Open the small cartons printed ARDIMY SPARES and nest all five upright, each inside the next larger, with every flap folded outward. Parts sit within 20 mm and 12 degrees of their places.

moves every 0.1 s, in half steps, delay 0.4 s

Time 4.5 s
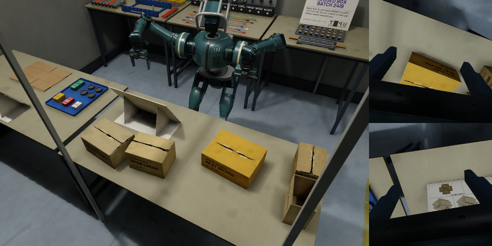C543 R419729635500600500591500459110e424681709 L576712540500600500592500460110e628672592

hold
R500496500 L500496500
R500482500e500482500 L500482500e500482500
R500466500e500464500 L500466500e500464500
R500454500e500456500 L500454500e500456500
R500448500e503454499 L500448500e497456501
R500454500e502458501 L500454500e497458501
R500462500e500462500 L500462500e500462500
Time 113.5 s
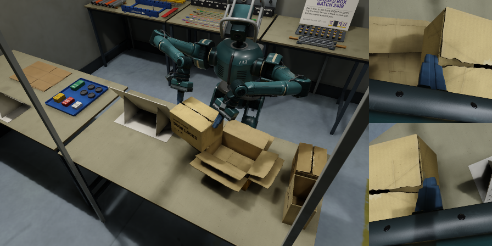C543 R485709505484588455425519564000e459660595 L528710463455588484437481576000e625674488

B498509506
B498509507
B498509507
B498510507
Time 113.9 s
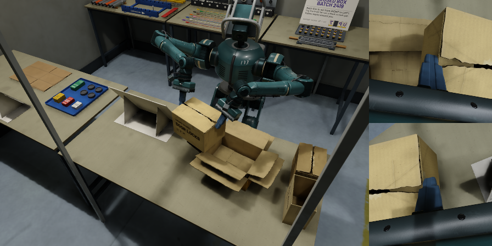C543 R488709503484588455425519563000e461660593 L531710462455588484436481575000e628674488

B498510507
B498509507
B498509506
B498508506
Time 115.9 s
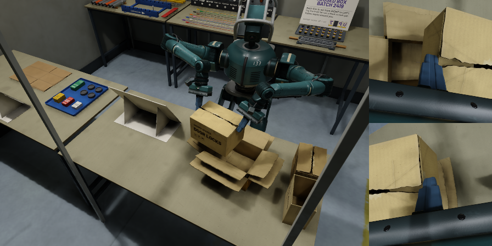C543 R510709493487588454420519557000e476660581 L556710455456588481431481570000e650674488

B498509507
B498508506
B498507506
B499507505
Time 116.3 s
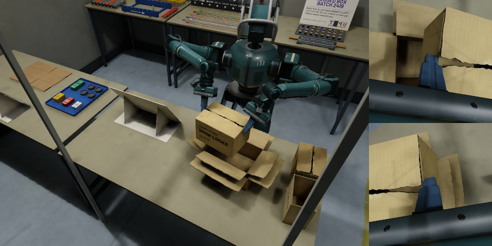C543 R516709491488588454419519556000e481660577 L563710454457588480430481569000e657674488

B499506504
B499504503
hold
B500501501
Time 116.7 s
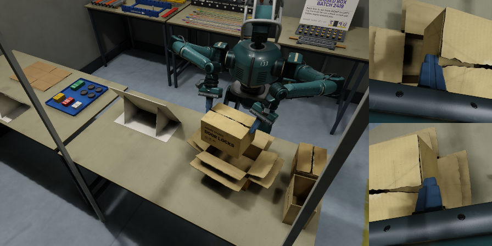C543 R522709488489588454418519554000e485660574 L569710452457588479428481567000e663674489

B500502501
B499505503
B498507505
B498507506
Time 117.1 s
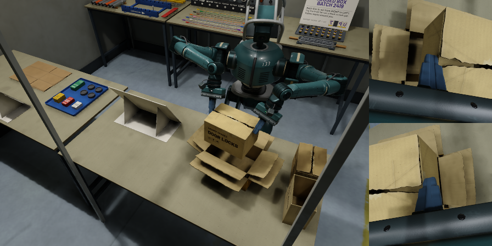C543 R525709487490588453417519553000e487660573 L573710452457588478428481567000e666674489

B499506504
B499503502
hold
hold
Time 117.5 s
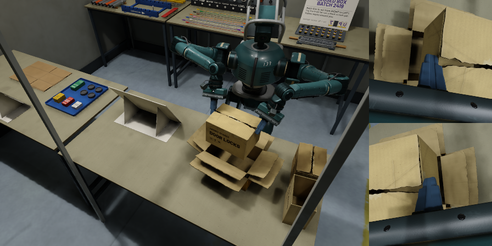C543 R528709486490588453417519553000e489660572 L576710451458588478427481566000e668674489

hold
hold
hold
hold
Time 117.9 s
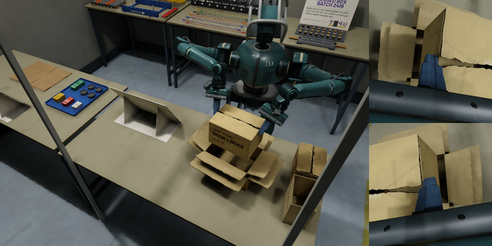C543 R530709485491588453417519552000e491660570 L579710451458588478427481565000e671674490

R513516493 L485518514
R513536492 L486538512
R511558491 L486560510
R513572492 L486574510
R513578493 L488580511
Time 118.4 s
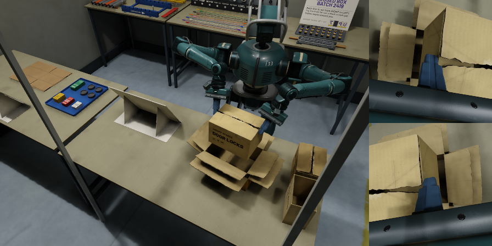C543 R530709485491588453417519552000e491660571 L578710451458588478427481565000e671674490

R513576493e497526482 L488580513
R513576493e497526482 L488580513
R513576493e498530480 L488578513
R512578495e498534479 L487578515
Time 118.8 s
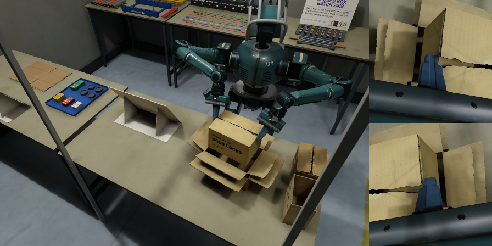C543 R530722485490588453417519552000e489665568 L578722450458588478427481565000e672680488

R512574495e498534479 L485576514
R514564494e500532479 L485568514
R514554494e502530482 L488558513
R513538493e502524486 L487542515
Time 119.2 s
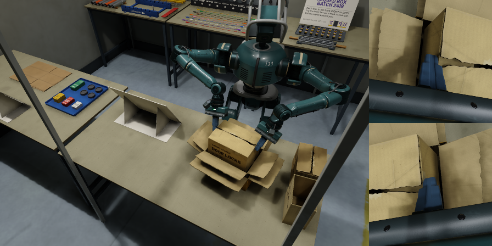C543 R530739485490588453417518552000e488671565 L579740450458588478427481566000e673687487

R513524493e501514492 L485526514
R513512493e502506494 L486512512
L486512512503504503500
R513512493499496496500
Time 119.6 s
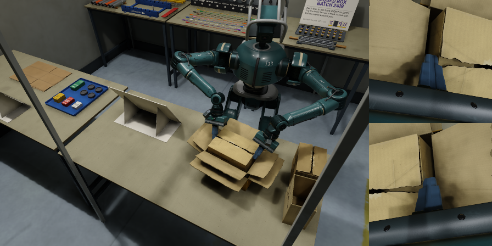C543 R530755485490588453416518552000e488678561 L579756450458588478427482566000e672694486

hold
L488512513
R503508499501498498500 L496510505502502501500
R494504506502496501500 L504506499499504497500
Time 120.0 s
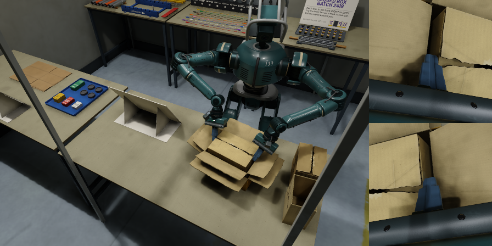C543 R530757485490587452417519552000e488679560 L578758450457587477427481566000e672695486

R490498512506484502500 L510500495499520496500
R489490513508468502500 L514494496500540494500
R494486511507448504500 L511490499496560492500
R499492508506432506500 L510494503492572493500
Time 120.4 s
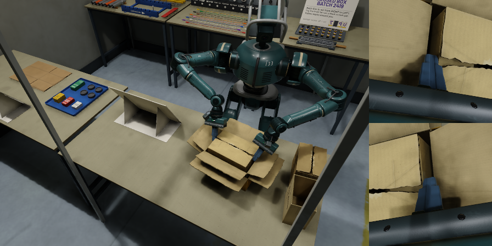C543 R530757485490587452416519551000e488679561 L579758450457587477427481566000e672695486

R502498507504424508500e486502523 L507496504493576496500
R504498508499420508500 L505498506492576498500
R504498508496420507500 L503498505492578504500
R504500508492422504500 L505498506493578508500
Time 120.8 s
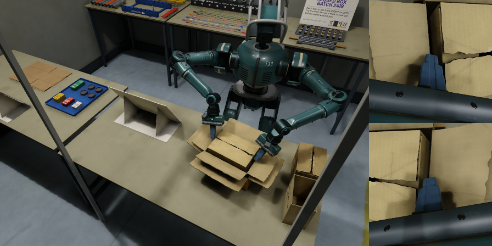C543 R528755488500589455406515531000e484679566 L581757450456589488448485584000e673696486

R505498506486422504500 L505498506492576512500
R505500504484426503500 L505500506493572515500
R508506502485440501500 L500508506493560515500
R509514499487456500500 L496514507496542511500
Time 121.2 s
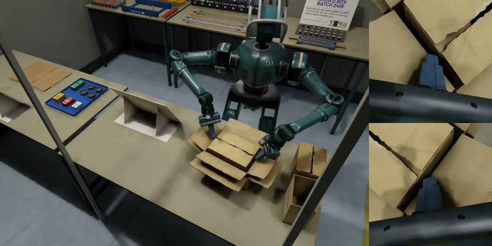C543 R529755489520590461404509473000e481681571 L582756451456590509503491600000e669700486

R505510497492476499500 L498510508498522506500
L499502502
hold
R500500500 L501502498500500500500
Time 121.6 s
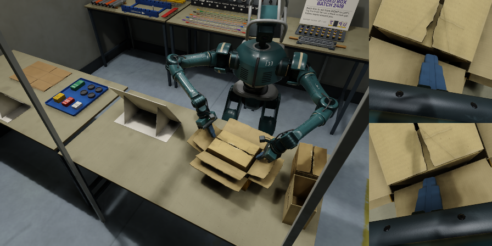C543 R530755490537587467431502428000e478689574 L583756452457586528553499585000e664705485

hold
hold
hold
hold
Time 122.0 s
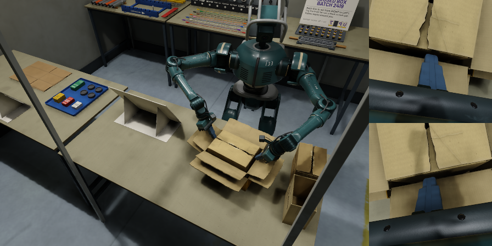C543 R531756490541585468439499421000e478691573 L582758453458585531561501579000e662706485

R508498496 L495496503
R513496492503498499500 L492494504501498498500
R513496492 L492494506
R510500495 L492498504
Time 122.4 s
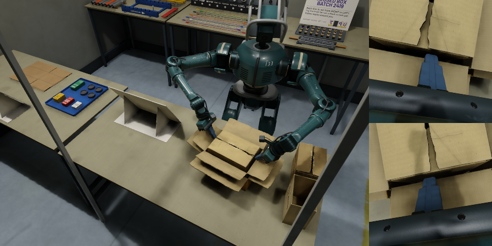C543 R531756490541585468439499421000e478691573 L582758453458585532561501579000e662706485

R508498494 L489498507
R506496495498500499500 L491498508
R506494495 L492494506
R508494496 L492492506
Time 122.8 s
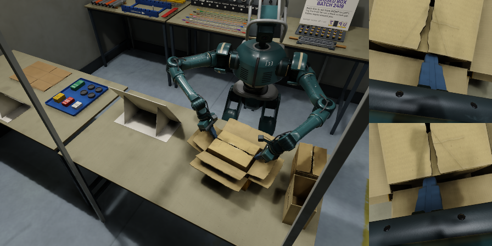C543 R533756489541586469439501421000e479691571 L582757453459586531560500580000e661706485

R508492496 L492492506
R508490496 L491492508
R508488494 L491490508
R505490497 L496490505
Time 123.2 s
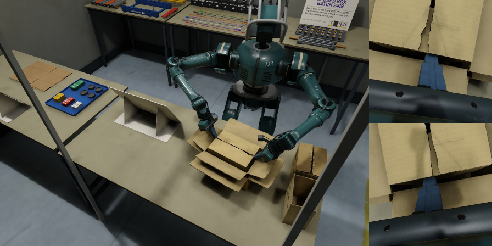C543 R533755489541586469439500421000e479690571 L581756453459586531560500580000e661705485

hold
L497498501
hold
hold
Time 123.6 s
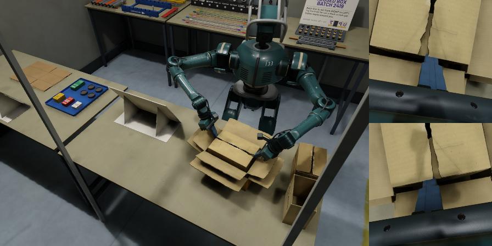C543 R534753488541586469439500421000e479690571 L580755454459586531561500580000e661705485

R510484503503500497500 L499484508505500497500
R517466505507498492500 L503466518510500495500
R520456510512498489500 L505456523513500492500
R520454515514500490500 L509454526516500490500
R521460519511500491500 L510460528515500492500
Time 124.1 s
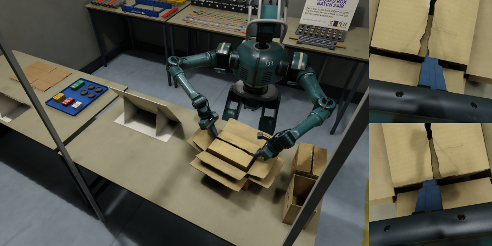C543 R534753488541585469439500421000e479689571 L580754454459586531561500580000e661704485

R522466522509500490500 L512468529513500493500
R521476526511500491500 L519476525511500491500
R521482528511500491500 L521482526511500491500
R523492528513500492500 L522490530511500491500
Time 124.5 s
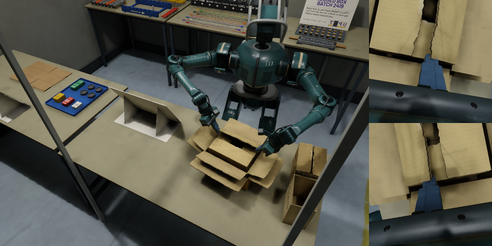C543 R537744491547585476440511421000e480687571 L583746458464585539560489579000e660701485

R525498527514500490500 L521498534514502490500
R530502524514500490500 L516502535514502490500
R533506521511500491500 L509506537511500491500
R536514520506500494500 L508514540508500494500
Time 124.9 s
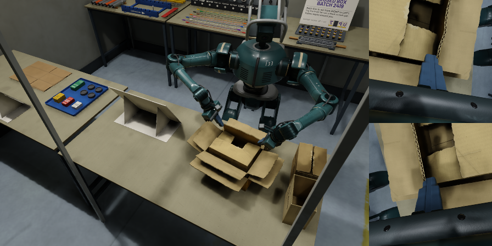C543 R542739496553583483441521422000e479686572 L586740464469583546559479578000e662698485

R535524522e504500493 L513524540
R531536527 L518536535
R526544529 L521546532
R519550527 L519552527
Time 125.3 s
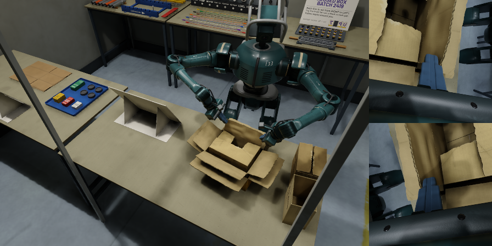C543 R548739502559580490443533425000e480687571 L589740472475580554557467575000e665699485

R515544519 L515544519e520510504
R509504511 L509504511e512492502
R501460504 L503458503499498497500
R485438500501506504500e497464516 L492440499494488494500
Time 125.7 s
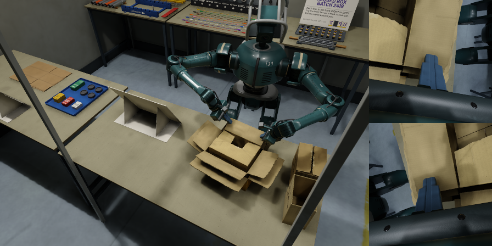C543 R555746507560580491443534425000e480689571 L593748480476580555557466575000e672703486

R468438496503516509500e497456524 L480446498489476488500
R438454491504532514500 L468468496483460482500
R412474487503544518500 L458490495477446480500
R402482486501550517500 L453498496474440481500
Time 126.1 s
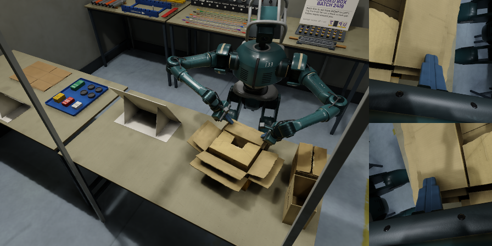C543 R557747510560580491443534425000e479689572 L595749483476580555556466575000e675702487

R401484488497552516500 L454500494475436486500
R399482487495552515500 L454500494475434492500
R401482488494552513500e494490551 L456500494476436497500
R409484488491548508500 L456502494477436501500
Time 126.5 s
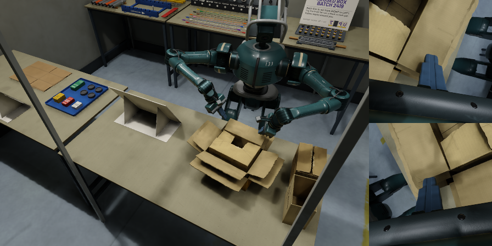C543 R544737508548585481425529441000e477682581 L588741482473589536528471592000e674694487

R420484487490542505500 L456502494477434505500
R436490490490534505500 L456502494477436512500
R456492494492524504500 L456502494478438516500
R478494497497512503500 L459500496481442521500
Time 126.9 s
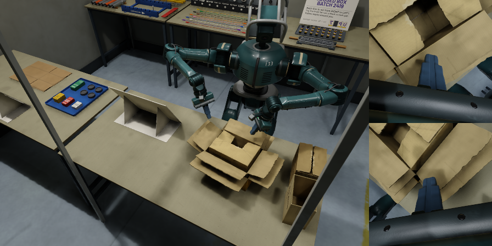C543 R522733506528588463405519475000e475680593 L578741480470595504479489597000e669686487

R492498498499504502500 L466500495483452520500
L480500496490472512500
hold
hold
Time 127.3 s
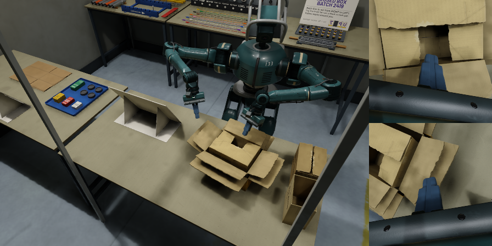C543 R508731504514586451401516499000e474682600 L568742479468591472436501577000e659679487

hold
hold
L500522500
L499546497502500501500
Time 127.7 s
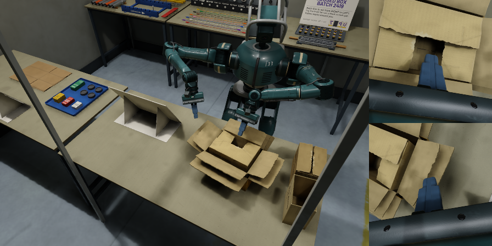C543 R507730504512586451401515501000e474681601 L563741478468585458420500560000e653679487

L492556487
L486554479500498500500
L482552477
L480544477500500500500
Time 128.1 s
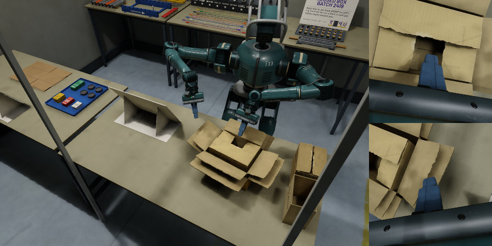C543 R507730504512586451401515501000e474681601 L563743478468585458420500560000e653680487

L481526475
L483502476
L486476483e491484503
L491458489
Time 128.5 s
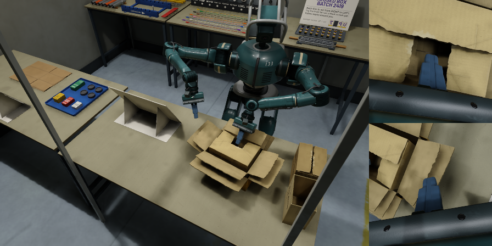C543 R507730504512586451401515501000e474681600 L561755474469585458420500560000e649687486

L493448483
L492448472
L492450460
L490458453497500501500
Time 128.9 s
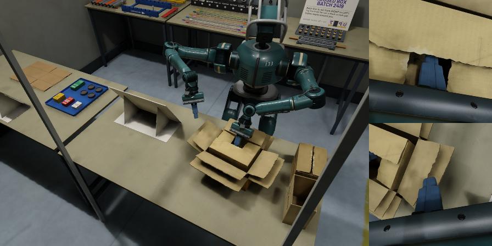C543 R507730503512586451401515501000e474681600 L557757469469585458420500560000e646688486

L488468444494500505500
L488478439494500506500
L486494437492500506500
L485506436492500506500
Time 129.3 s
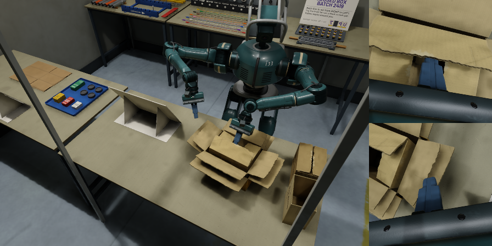C543 R507730504512586451401515501000e474681600 L555745464468585458420500560000e646684487

L485516436492500506500
L488522439491500508500e485518500
L495534448491500508500e494524498
L503544459489500507500e501530496
